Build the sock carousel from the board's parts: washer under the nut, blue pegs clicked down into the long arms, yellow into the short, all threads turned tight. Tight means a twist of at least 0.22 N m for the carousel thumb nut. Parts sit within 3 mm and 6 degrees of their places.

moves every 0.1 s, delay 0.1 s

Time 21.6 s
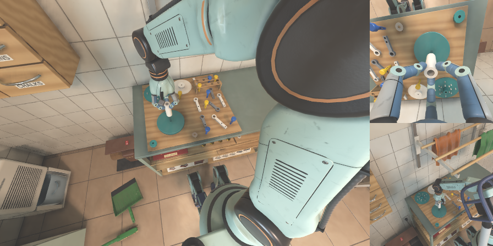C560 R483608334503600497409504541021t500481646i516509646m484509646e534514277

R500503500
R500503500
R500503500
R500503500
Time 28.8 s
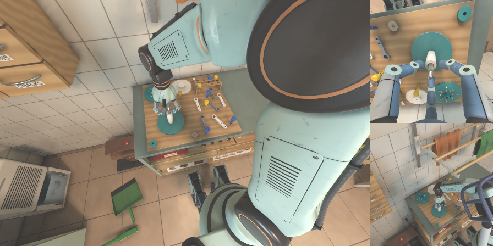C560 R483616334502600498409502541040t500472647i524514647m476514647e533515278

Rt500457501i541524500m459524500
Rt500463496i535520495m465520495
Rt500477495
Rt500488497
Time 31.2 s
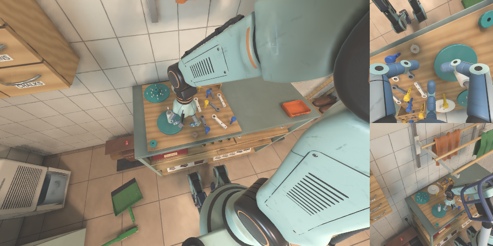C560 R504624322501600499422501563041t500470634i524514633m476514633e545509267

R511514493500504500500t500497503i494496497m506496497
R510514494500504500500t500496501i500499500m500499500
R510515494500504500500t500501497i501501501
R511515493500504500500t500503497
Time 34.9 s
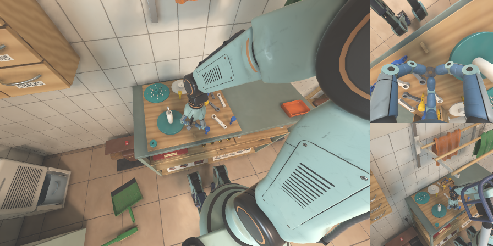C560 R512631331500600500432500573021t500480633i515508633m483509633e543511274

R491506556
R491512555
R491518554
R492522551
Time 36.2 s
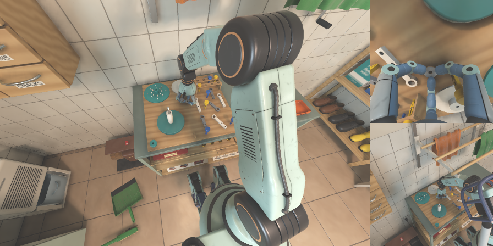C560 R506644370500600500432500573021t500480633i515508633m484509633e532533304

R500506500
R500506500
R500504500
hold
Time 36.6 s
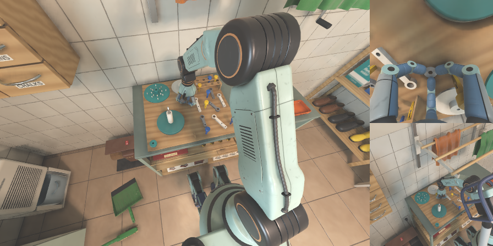C560 R506646370500600500432500573021t500480633i515508633m484509633e532534305

hold
R500500500t500502499i496498498m504498498
Rt500501499i499499499m501499499
R500499500t500499500i501501500m499501500
R500498500t500497500i503502500m497502500
R500493500t500494500i505503500m495503500
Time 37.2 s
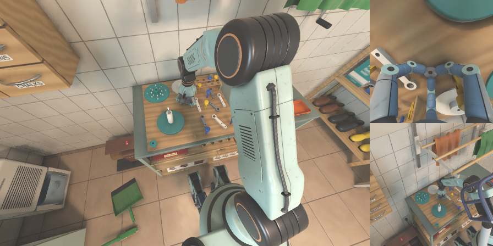C560 R506646370500600500432500573023t500479633i516509633m483510633e532533305

R500488500t500496500i506503500
R500484500
R500483500
R500486500i501501500
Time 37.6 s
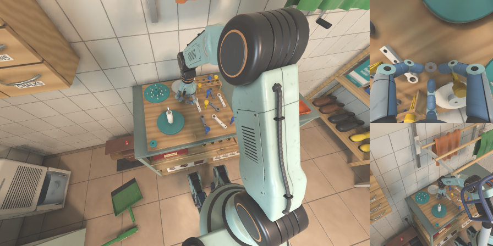C560 R506640370500600500432500573033t500475633i521512633m479512633e533531302

R500490500
R500495500
hold
hold
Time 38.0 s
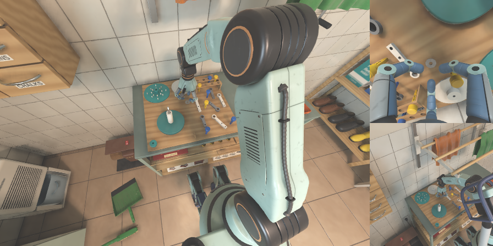C560 R506637370500600500432500573034t500475633i521512633m478512633e533530301

hold
Rt500498502i502501502m498501502
Rt500486510i513507510m488507510
Rt500471515i530517516m470518516
Rt500455512i540523512m460523512
Rt500462505i536521504m464521504
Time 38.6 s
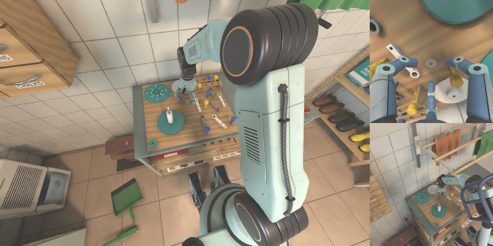C560 R506637370500600500432500573095t500446648i549528649m451528649e533530301

Rt500473499i522513498m478513498
hold
Rt500494498
hold
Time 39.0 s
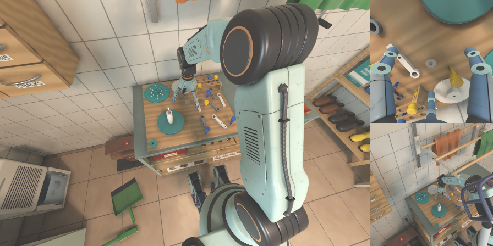C560 R506637370500600500432500573142t500419647i570541647m430541647e533530301

R500496500t500512500i491495500m510494500
R500489500t500513500
R499483501t500511499i491495499m509495499
R497481501500499500500t500506499i492495499m508495499
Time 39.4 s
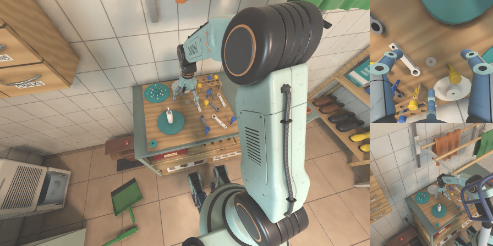C560 R506632370500600500432500573123t500431647i561535647m440535647e534528300

R492482503500498500500t500505500i491495500m509495500
R488483505500497500500t500505500i490494500m510494500
R484486506500496500500t500506500i490494500m510494500
R483489507500496500500t500507500i491494500m510494500
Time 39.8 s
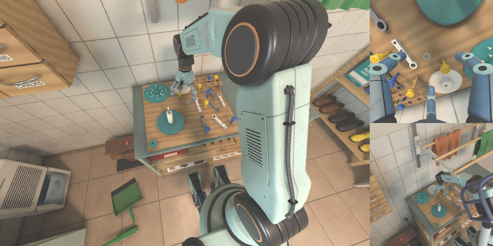C560 R501625372500600501429500570101t500438647i550529647m451528647e533528299

R481492507500496500500t500508500i490494500m510494500
R481494508500495500500t500508500i490494500m510494500
R481495508500495500500t500508500i490494500m510494500
R480496508500495500500t500508500i489494500m510494500
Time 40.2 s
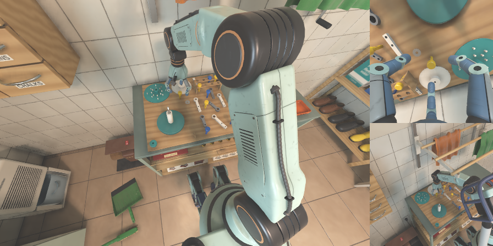C560 R493622375500600500424500565077t500448647i538522647m463521647e529532302

R479497508500495500500t500509500i489494500m511494500
R479498508500495500500t500512500i489494500m510494500
R480500507500496500500t500512500i495497500m505497500
R479501508500495501500t500512500i495498500m504498500
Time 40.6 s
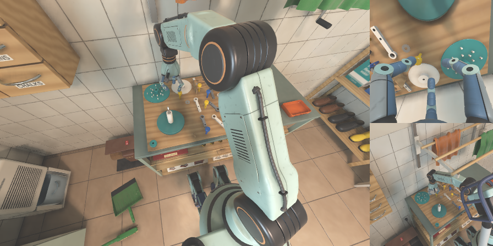C560 R484621378501600500420500559050t500461647i526515647m474515647e524537305

R479502508500495501500t500511500
R480503507500495500500t500502499i494496498m506497498
R480504507500495500500t500504500i499499500m501499500
R480506507501495500500t500503500i497498499m503498499
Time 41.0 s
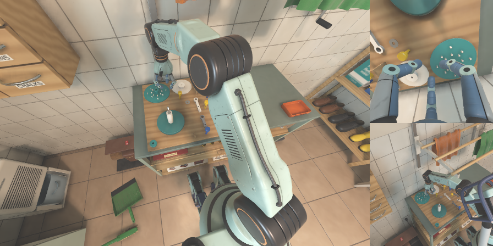C560 R474622382500600500415500553039t500469646i522513646m478513646e518545309

R480507507501495500500t500507499i494497498m506497498
R481507507500496501500t500501500i502501500m498501500
R481508507500496501500i503502501
R482509506500495500500
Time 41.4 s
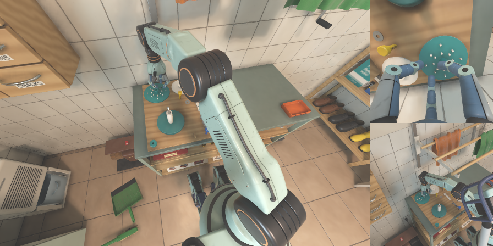C560 R466625385500600500412500547036t500473646i522513646m478513646e512555312

R482511507500495500500m498501501
R483513508500496500500
R487515506
R493516504501499500500
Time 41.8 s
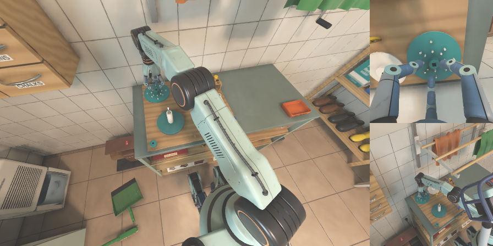C560 R459631388500600500409500542039t500472646i523514647m476514647e507569316

R497512503
R499505501
hold
hold
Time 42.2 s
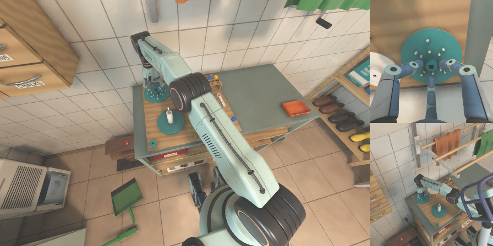C560 R458634388500600501409500541039t500472646i523514647m476514647e506571316

hold
R500506502
R501511503
R501511502
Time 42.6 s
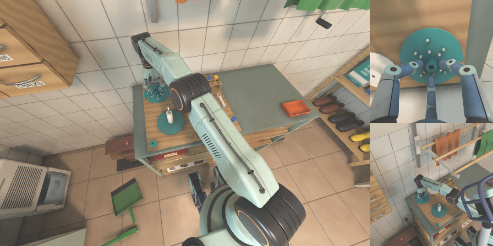C560 R458636389500600501409500541039t500472646i523514647m476514647e506573317

R500508500
R499505499
R499501500500500501500
hold
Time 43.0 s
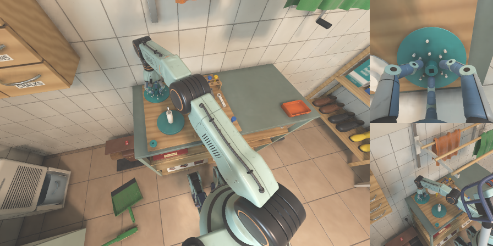C560 R458639389500600500409500541039t500472646i523514647m476514647e506573317

hold
R500501500t500504500i496497500m504498500
R500502500
Rt500504500i496497500m504497500
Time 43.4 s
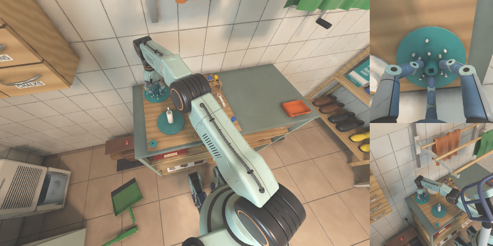C560 R458639389500600500409499541033t500475646i521512647m478512647e506573317

Rt500504500i495498500m504497500
Rt500504500i495498500m504497500
Rt500504500i495498500m505498500
Ri500500499m502499500
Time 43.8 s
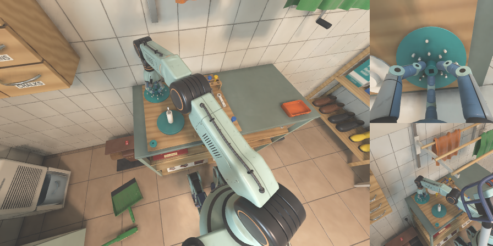C560 R458639389500600500409499541025t500479647i517510648m482510647e506573317

R501499500t500505498i492495496m508496496
R502491497t500511495i484491491m515491491
R503480493
R508466482t500511495i484491492m515492492
R513456472t500513494i482490490m517491491
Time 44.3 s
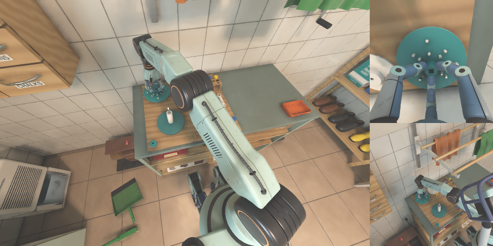C560 R459633386500600500409499541023t500480646i516509646m483509646e509561313

R516449465t500514493i481489489m518490490
R518449462t500515493i480489488m519490489
R519453459499500499500
R520457456
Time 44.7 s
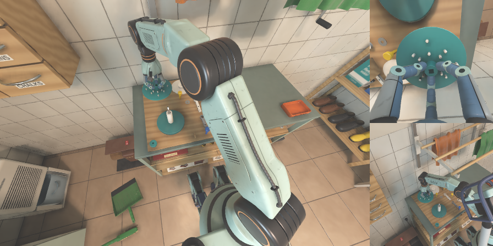C560 R467612371499600501409499541022t500481646i516509646m483509646e519534299

R523466451
R525479447
R526490444
R524498447
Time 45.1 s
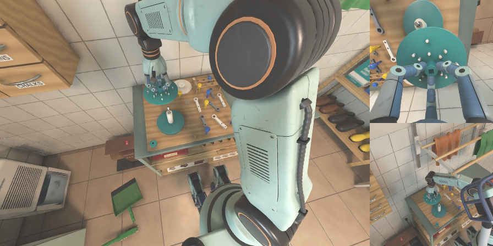C560 R477600349499600501409499541022t500481646i516509646m483509646e532516281

R518504461
R510507478
R504506492
hold
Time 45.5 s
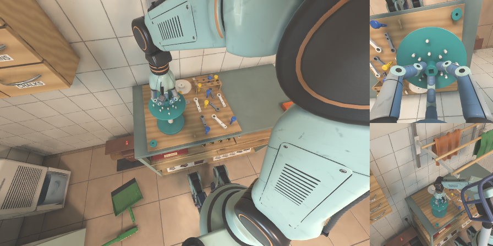C560 R484602334500600501409499541022t500481646i516509646m483509646e538512273

R500500500
hold
hold
R500502500499500499500
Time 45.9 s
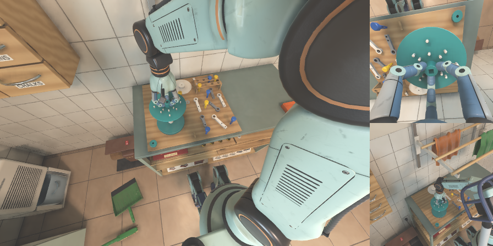C560 R484603334500600500409500541022t500481646i516509646m483509646e538512273

R499504500498500499500
R499505501498500499500
R499505501
R500505500
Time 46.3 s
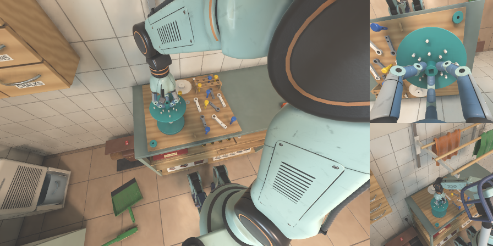C560 R483605334501600498409502541022t500481646i516509646m483509646e536513275

R500505499
R500505500
R500506500
R500506500
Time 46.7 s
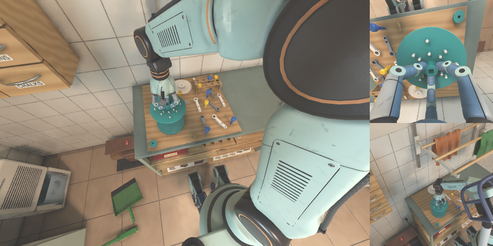C560 R483607334501600498409502541022t500481646i516509646m483509646e536513276

R500505500
R500505500
R500505500
R500503500
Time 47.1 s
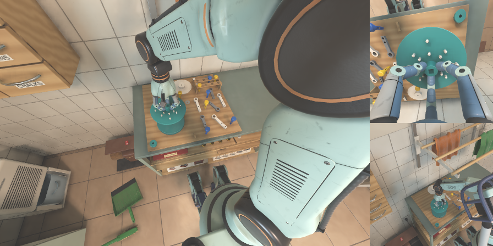C560 R483610334501600498409502541022t500481646i516509646m483509646e535513276

R500501500
hold
hold
R500504499
R500509499
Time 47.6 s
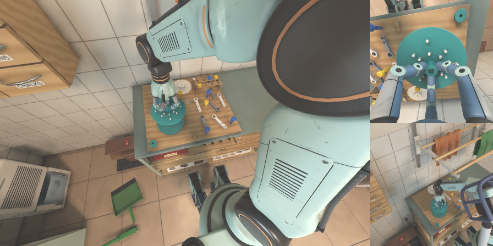C560 R483610334501600498409502541022t500481646i516509646m483509646e535514277

R500511500500498500500
R501510500500497500500
R500507500500497500500
R500504499500497500500
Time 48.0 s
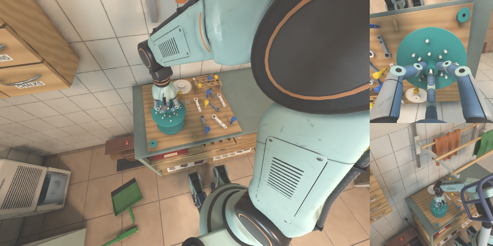C560 R483615334501600498408502539022t500481646i516509646m483509646e534514278

R500502499
Rt500515492i481488489
hold
hold
R500499500t500508496i490494495m510495495
